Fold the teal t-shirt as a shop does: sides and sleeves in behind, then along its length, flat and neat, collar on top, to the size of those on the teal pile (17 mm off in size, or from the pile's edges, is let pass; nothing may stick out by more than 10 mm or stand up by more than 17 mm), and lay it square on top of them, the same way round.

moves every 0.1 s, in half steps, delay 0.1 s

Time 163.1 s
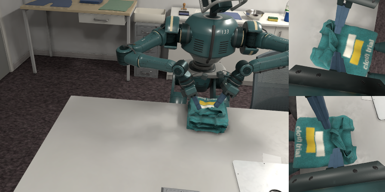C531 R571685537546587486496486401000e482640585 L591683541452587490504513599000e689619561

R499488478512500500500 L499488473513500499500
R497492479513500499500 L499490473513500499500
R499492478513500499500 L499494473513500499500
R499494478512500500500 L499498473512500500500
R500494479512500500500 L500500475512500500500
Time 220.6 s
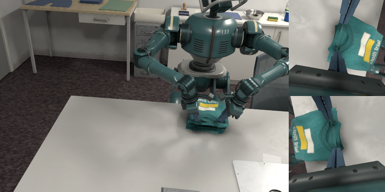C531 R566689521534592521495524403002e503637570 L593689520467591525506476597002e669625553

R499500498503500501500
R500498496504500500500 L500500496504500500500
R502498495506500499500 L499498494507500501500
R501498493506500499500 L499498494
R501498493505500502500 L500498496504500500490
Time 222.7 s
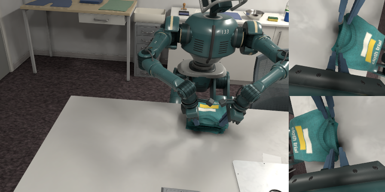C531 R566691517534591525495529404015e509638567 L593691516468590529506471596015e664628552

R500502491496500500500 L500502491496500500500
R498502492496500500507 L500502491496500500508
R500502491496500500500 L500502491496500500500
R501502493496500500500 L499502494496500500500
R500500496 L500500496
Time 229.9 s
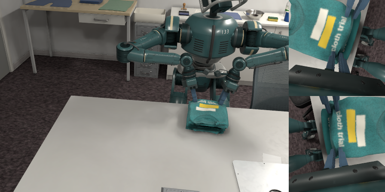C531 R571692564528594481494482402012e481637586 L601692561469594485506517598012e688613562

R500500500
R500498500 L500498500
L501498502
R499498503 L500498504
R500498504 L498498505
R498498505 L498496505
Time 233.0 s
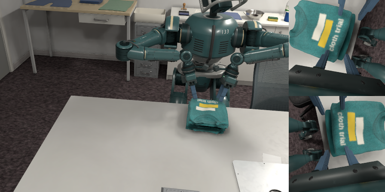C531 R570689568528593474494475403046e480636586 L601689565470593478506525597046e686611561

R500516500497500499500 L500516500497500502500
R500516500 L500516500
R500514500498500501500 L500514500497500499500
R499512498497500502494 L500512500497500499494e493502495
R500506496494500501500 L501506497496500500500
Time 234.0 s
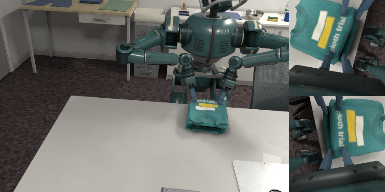C531 R570693567527590465495465406029e480640587 L601694563469590469506534594029e684615559

R501502493496500500500 L501502493494500501500
R501502493496500500494 L500502496496500500494
R501502493 L499500494
R500500496500500500495 L499498494500500500495
R501500493 L500498496
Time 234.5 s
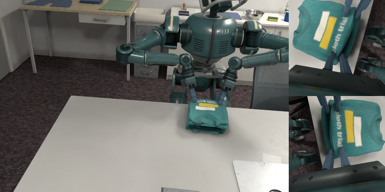C531 R570693565527589463495463407014e481640587 L601694562469589467506537593014e684615559

R499498494500500500496 L502498495500500500496
R499498494 L501498493
R499498494500500500497 L499496494500500500497
R499498494
R500498496503500501500 L499498498503500501500
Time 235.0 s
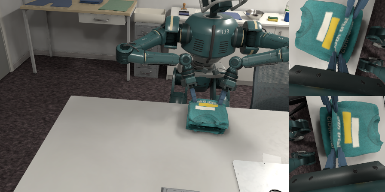C531 R570692564527589463495463407008e480639587 L601693561469589466506537593006e685615559

hold
R499500498 L499498498502500499500
R498498501504500500500 L500496500504500500500
R498494501509500500500 L500494500508500498505
R500492500 L500494500506500499500
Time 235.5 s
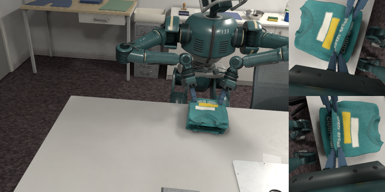C531 R570691564527590467495467406008e480638587 L601692560469590470506533594008e685613560

R500494500504500500500 L498494501504500500500
L500496500503500501497
hold
hold
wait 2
R501500502504500500500 L501500502506500499497
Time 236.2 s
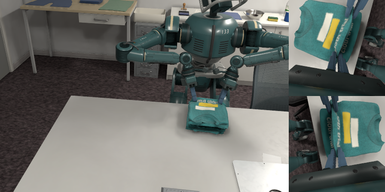C531 R570691564528591469495469405008e480637587 L600691560469591472506531595007e686612560

R499500503511500499500e503488498 L500500504511500499500
R499498503513500499500 L500500504513500499503e497490504
R498500505516500500500 L499500507516500500500
R498498505518500499500 L499500507518500499500
R498498505520500498500 L498498508520500498500
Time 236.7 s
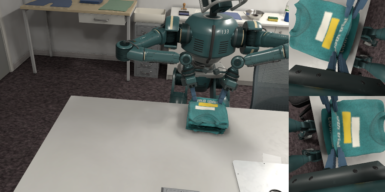C531 R570691565528594479495480402008e481635586 L600691562470594483506520598007e686611561

R498498505521500500500 L498498508522500499500
R499498507522500499500 L499498510522500499500
R499498507522500499500 L500498509522500499500
R499498507522500499500 L499498510524500498500
R499498507524500498500 L499498510524500498500
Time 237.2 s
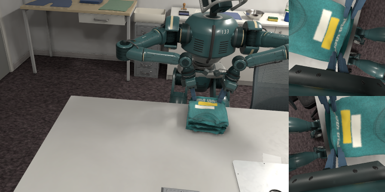C531 R570690567529596499495500400008e481635585 L600690564471596502506499600007e687612561

R498498505522500499500 L500498509522500499500
R498498505521500500500 L499498507521500500500
R498498505521500500500 L499498507521500500500
R498498505519500501500 L499498507520500498500
R500496504518500499500 L499498507517500497500
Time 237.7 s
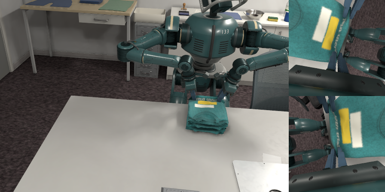C531 R569689568530594518495521402008e483636584 L600689566472593522506479598007e687615560

R500496504515500498500 L500498504513500499500
R499498503511500499500 L499498503512500500500
R499500503 L499498503
R498500501503500501500
hold
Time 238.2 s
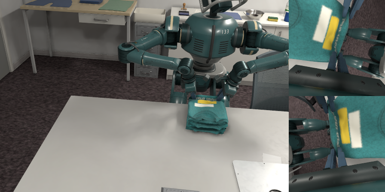C531 R569689569531591528495530405008e484637583 L600689567472591531506469595007e686617560

R500500500
R500500500498500501500 Le496492500
R500502500493500499500 L500502500493500499500
R501504502487500501500 L501504502487500501500
R501504502482500501500 L501504502482500501500
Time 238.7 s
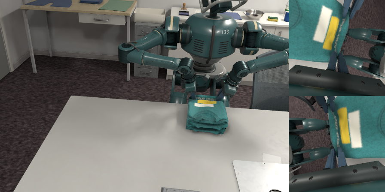C531 R569689569531592525495527404008e483637584 L600689567473592528506473596007e686615560

R500504500478500501500 L500504500478500501500
R497504499473500501500e491490509 L499504498473500501500
R500504500473500501500 L502506499471500502500
R500506500473500501500 L502504499471500502500
R500506500473500501500 L500504500473500501500
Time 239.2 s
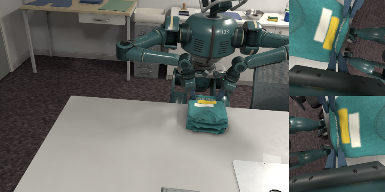C531 R569690569529596503495505400008e481635586 L600690567471595506506496600007e686610561

R501504502473500501500 L500504500473500501500
R501502502475500500500 L500504500475500500500
R498502501479500500500 L500502500479500500500
R498502501484500500506 L499502498485500502507
R499502503 L499502503e495496498
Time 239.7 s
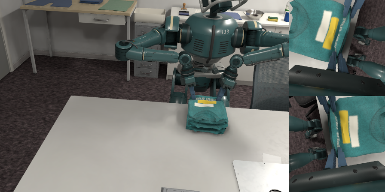C531 R569691569528594481494482402010e479636588 L600691567470594485506518598007e684609560

R501502506500500500507 L501502506500500500511
R500502509503500501500 L500500509502500499500
R502502508504500500507 L500502509504500500507
R501502506504500500500e499492498 L499502507504500500500
R499500507504500500507 L501502506504500500507
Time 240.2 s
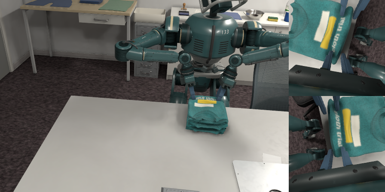C531 R569691571529594481494482402028e479636588 L600692569470594485506518598028e683609560

R500500509504500500500 L500500509
R500500509504500500507 L500500509504500500507
R499500507 L499502507
R499500507503500501500 L501502506503500501500
R500502504 L501500506502500499500
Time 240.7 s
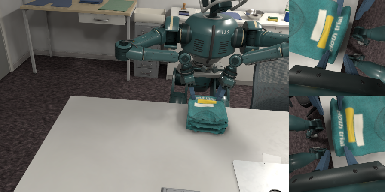C531 R569691573529595484494485401042e479636588 L600692571470595488506515599042e683609560

R501500502 L501498502502500499500
R500490500502500499500 L499490498
R501480497502500499497 L499480498501500502497
R500476496 L498474497
R500472491502500499500 L498472492503500501500
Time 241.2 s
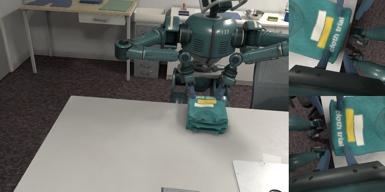C531 R570689573529595486494487401039e479634588 L600689572469595489506513599039e684607561

R498470485 L498472485
R499474482502500499500 L497472483
R500484488 L499484489
hold
hold
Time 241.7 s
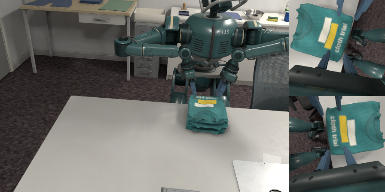C531 R569683570530595487494488401039e479631588 L599683568469595490506512599039e686604563

hold
R501496493 L499496494501500502500
R499492482500500500497 L497492483501500502497
R498492471 L496490472e502492503
R496492461 L496490463e501494502
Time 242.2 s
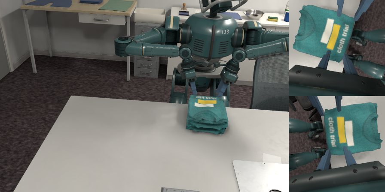C531 R569681567530595487494488401036e479630587 L599681565469594491506512599036e687604564

R497492449502500499500 L492492454501500502500e502502499
R497492437 L492494445e501506497
R497496429499500498500 L492496436501500502500e495508496
R495498422 L491498427
R494502421 L490502425501500502500
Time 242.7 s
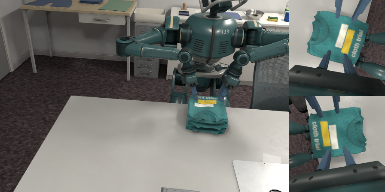C531 R568680549531594488494489401036e482630584 L597680549468594491506511599036e686605563

R494504421500500500497 L490504425501500502497
R496506427 L490506430
R497508433499500498500e521498481 L491508439499500503500
R496510445 L493510451
R496510456499500498500 L495510462
